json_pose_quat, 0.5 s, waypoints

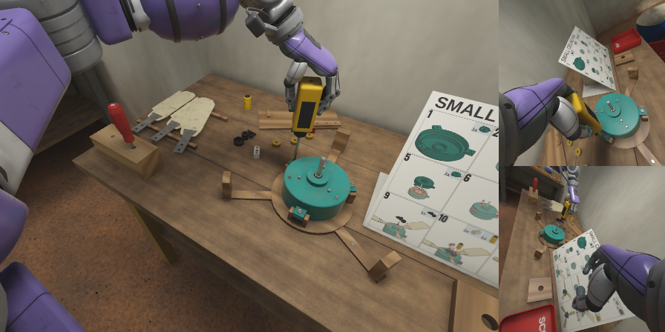R 462 -332 322, 0 0 -100, 61 79 0, 16, tips 17 25 106, 17 69 108, 6 44 74, -10 40 66. L 573 167 221, -3 -1 -100, -43 90 1, 36, tips 16 -20 124, 21 -71 125, 4 -71 125, -12 -66 121. Base. Head 32 47. Camera 160 43 491, 58 36 -73, 53 -85 0
{"right": {"position": [0.462, -0.332, 0.322], "rotation": [0.002, 0.322, 0.947, 0.001], "gripper": 0.016, "thumb": [0.017, 0.025, 0.106], "index": [0.017, 0.069, 0.108], "middle": [0.006, 0.044, 0.074], "ring": [-0.010, 0.040, 0.066]}, "left": {"position": [0.573, 0.167, 0.221], "rotation": [0.016, 0.223, -0.975, 0.000], "gripper": 0.036, "thumb": [0.016, -0.020, 0.124], "index": [0.021, -0.071, 0.125], "middle": [0.004, -0.071, 0.125], "ring": [-0.012, -0.066, 0.121]}, "base": [0.000, 0.000, 0.000], "head": [0.564, 0.820]}

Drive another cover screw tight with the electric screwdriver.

{"right": {"position": [0.463, -0.332, 0.322], "thumb": [0.018, 0.024, 0.107], "index": [0.017, 0.070, 0.108], "middle": [0.006, 0.043, 0.074]}, "left": {"position": [0.570, 0.172, 0.216], "rotation": [0.016, -0.252, -0.968, -0.006], "gripper": 0.021, "thumb": [0.017, -0.052, 0.114], "index": [0.020, -0.053, 0.120], "middle": [0.004, -0.062, 0.123], "ring": [-0.011, -0.064, 0.121]}, "base": [0.001, 0.000, 0.000]}
